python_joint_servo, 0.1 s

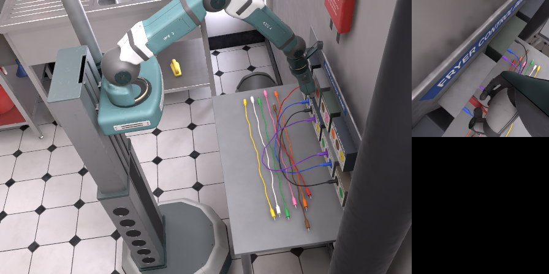R joints -10 57 87 24 102, 668 133 253, 20 63 -75, 11 -77 -62, 9, tips 16 30 106, 18 64 107, 7 44 67. Torso joints 900. Camera 323 -976 1359, -4 64 -76, 99 -9 -13
arm.servo_j([-0.166, 0.988, 1.512, 0.411, 1.777])
arm.gripper.move(0.009)
arm.move_thumb(0.016, 0.030, 0.106)
arm.move_index(0.018, 0.064, 0.107)
arm.move_middle(0.007, 0.044, 0.067)
torso.move(0.900)

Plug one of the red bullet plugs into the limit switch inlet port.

arm.servo_j([-0.123, 0.892, 1.639, 0.375, 1.724])
arm.move_thumb(0.017, 0.030, 0.107)
arm.move_index(0.017, 0.064, 0.108)
arm.move_middle(0.007, 0.044, 0.073)
